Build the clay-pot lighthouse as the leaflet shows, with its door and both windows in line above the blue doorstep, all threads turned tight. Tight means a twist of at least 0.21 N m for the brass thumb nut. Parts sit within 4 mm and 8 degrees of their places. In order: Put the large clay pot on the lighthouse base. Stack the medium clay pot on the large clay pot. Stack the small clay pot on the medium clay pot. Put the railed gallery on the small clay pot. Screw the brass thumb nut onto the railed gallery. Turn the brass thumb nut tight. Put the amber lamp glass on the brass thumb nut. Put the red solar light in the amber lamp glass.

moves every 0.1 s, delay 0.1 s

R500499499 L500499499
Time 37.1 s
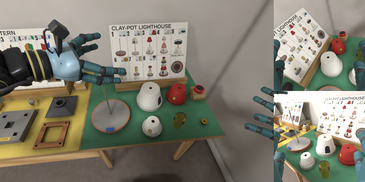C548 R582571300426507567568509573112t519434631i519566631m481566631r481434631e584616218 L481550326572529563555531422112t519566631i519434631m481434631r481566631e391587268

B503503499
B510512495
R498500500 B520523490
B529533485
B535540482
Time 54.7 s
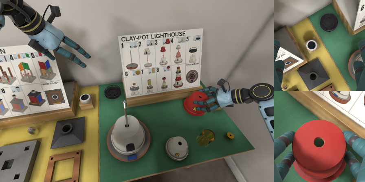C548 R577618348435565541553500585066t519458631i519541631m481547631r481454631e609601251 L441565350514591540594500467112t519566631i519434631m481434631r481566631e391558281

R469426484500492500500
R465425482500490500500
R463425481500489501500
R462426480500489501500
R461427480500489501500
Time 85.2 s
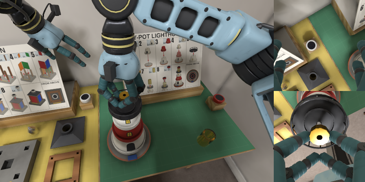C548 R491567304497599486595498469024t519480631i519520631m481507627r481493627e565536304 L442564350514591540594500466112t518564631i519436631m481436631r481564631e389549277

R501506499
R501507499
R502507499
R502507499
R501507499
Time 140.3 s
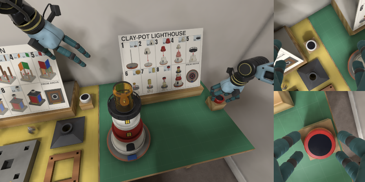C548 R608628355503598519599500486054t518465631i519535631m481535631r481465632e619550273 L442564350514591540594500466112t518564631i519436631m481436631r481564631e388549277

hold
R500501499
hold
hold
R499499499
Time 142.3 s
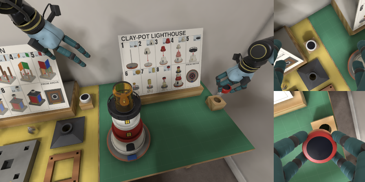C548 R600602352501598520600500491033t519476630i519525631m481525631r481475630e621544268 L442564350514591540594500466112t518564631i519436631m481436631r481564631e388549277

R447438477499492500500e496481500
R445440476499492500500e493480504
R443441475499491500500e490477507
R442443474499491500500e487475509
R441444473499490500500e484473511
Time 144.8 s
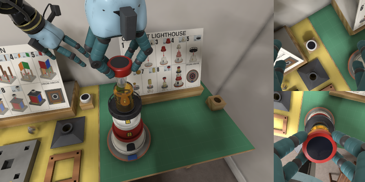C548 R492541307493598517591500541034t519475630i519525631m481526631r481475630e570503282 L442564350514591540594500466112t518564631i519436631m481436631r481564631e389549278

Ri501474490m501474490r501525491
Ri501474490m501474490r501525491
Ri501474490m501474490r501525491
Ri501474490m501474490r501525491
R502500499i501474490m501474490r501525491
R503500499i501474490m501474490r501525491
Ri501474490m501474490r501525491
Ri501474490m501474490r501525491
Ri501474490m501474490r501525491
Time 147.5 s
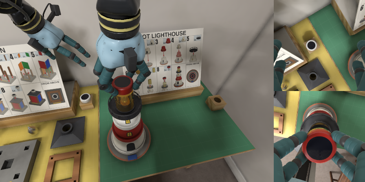C548 R493555308494599513591500541034t519475630i519525630m481525631r481475630e571506286 L442564350514591540594500466112t518564631i519436631m481436631r481564631e389549278

Ri502474490m502474490r502526490
Rt500508498i501486496m501486496r501513496
R501500499500499500500t500499500i500499500m500499500r500499500
Rt500498500i500502500m500502500r500498500
R501500499500498500500t500496500i500504500m500504500r500496500
R501494499t500493500i500508500m500508500r500493500
R501484499t500492500i500508500m500509500r500492500
R504475500t500495500i500506500m500506500r500495500
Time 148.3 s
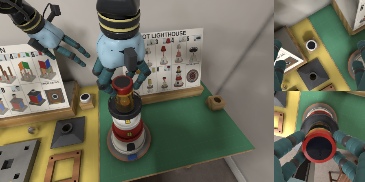C548 R493554308494599513591500542046t519469630i519531631m481531631r481469631e571506286 L442564350514591540594500466112t518564631i519436631m481436631r481564631e389549278

R510471503501500501500i500502500m500502500
R523474510503499502500
R542482520506498503500e537504492
R558493528508497504500e553512491
R569504532509496505500e563521488
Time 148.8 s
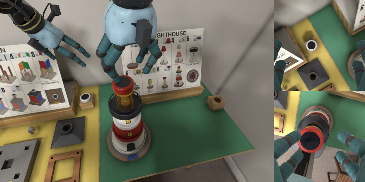C548 R501545312491598517590501544053t519465630i519534631m481535631r481465631e582507283 L442564350515590540594500466112t518564631i519436631m481436631r481564631e389549278

R571516534510496505500
R570527533511496505500
R566535531510496504500
R561539528509496503500
R551537523507497502500
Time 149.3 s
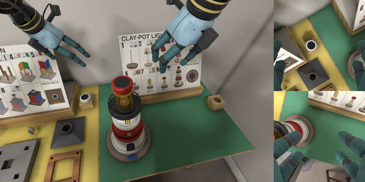C548 R529553327482594530587501549053t519465630i519534631m481535631r481465631e607522276 L442564350515591540594500466112t518564631i519436631m481436631r481564631e388549278

R539530518505498501500
R525520511
R513510505
hold
R501501500
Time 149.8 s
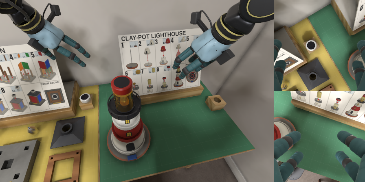C548 R542563333479592534586500552053t519465630i519534631m481535631r481465631e615531272 L442564350514591540594500466112t518564631i519436631m481436631r481564631e388549278

hold
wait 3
R499499499
Re499496499
hold
hold
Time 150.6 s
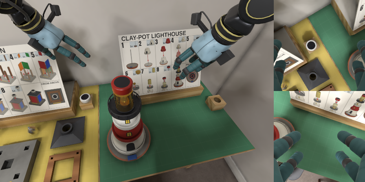C548 R542564333480592534586500551053t519465630i519534631m481535631r481465631e614530272 L442564350514591540594500466112t518564631i519436631m481436631r481564631e388549278

hold
hold
hold
hold
hold
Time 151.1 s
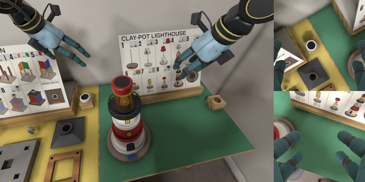C548 R542564333480592534586500551053t519465630i519534631m481535631r481465631e614529272 L442564350514591540594500466112t518564631i519436631m481436631r481564631e388549278

hold
hold
hold
hold
hold
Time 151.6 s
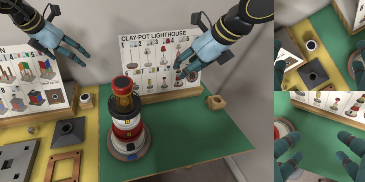C548 R542564333480592534586500551053t519465630i519534631m481535631r481465631e614529272 L442564350514591540594500466112t518564631i519436631m481436631r481564631e388549278

done
